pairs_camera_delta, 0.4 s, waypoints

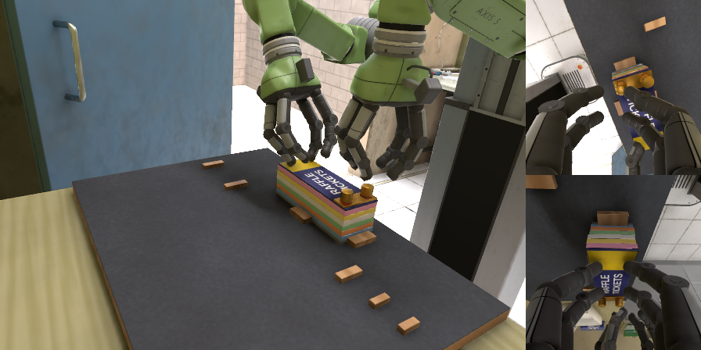R 70 -34 628, 24 97 0, 83 -20 52, 24, tips 18 -20 146, 18 20 146, -18 20 147, -18 -20 147. L 155 -14 552, -5 90 43, -98 4 -19, 23, tips 18 20 147, 18 -19 147, -18 -20 147, -18 20 146. Base. Camera 1235, 6 -90 -43

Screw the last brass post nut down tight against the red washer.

R: position x=+0 y=+5 z=+3 grip=+4 thumb thumb_x=+0 thumb_y=-1 thumb_z=+1 index index_x=+0 index_y=+3 index_z=+1 middle middle_x=+0 middle_y=+0 middle_z=-1 ring ring_x=+0 ring_y=+0 ring_z=-1 | L: position x=-1 y=+4 z=+1 rotation rx=-1.8 ry=+31.9 rz=+15.7 grip=+1 thumb thumb_x=+0 thumb_y=+0 thumb_z=+0 index index_x=+0 index_y=-1 index_z=+0 middle middle_x=+0 middle_y=+0 middle_z=+0 ring ring_x=+0 ring_y=+0 ring_z=+0 | base forward=+0 left=+0 turn_left=+0.0
